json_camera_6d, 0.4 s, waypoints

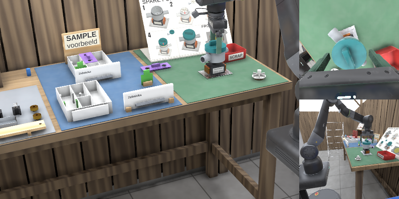R 281 -228 2076, 5 90 44, -9 -43 90, 110. Base. Camera 850, -5 -90 -44
{"arm": {"position": [0.281, -0.228, 2.076], "rotation": [-0.995, 0.084, -0.057, -0.088, -0.435, 0.896], "gripper": 0.110}, "base": [0.000, 0.000, 0.000]}

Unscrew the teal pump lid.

{"arm": {"position": [0.281, -0.227, 2.076], "rotation": [-0.995, 0.084, -0.057, -0.088, -0.434, 0.896], "gripper": 0.081}, "base": [0.000, 0.000, 0.000]}
